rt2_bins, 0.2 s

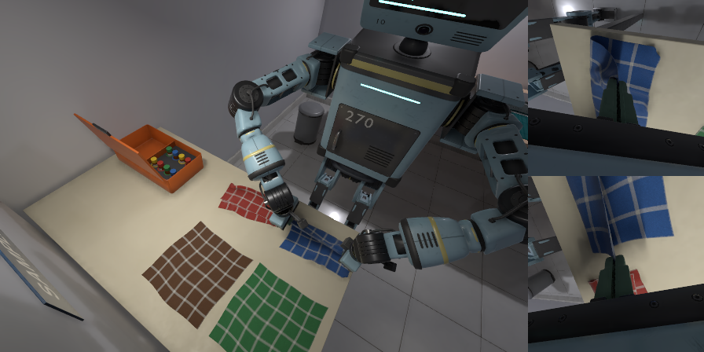R 394 -112 75, -31 12 -94, 95 1 -31, 2. L 396 111 80, -32 -14 -94, 94 -18 -29, 2. Base. Camera 855 31 831, -58 -33 -74, -54 84 6

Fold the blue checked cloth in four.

0 134 128 123 128 134 128 255 134 128 123 127 134 128 255 128 128 128
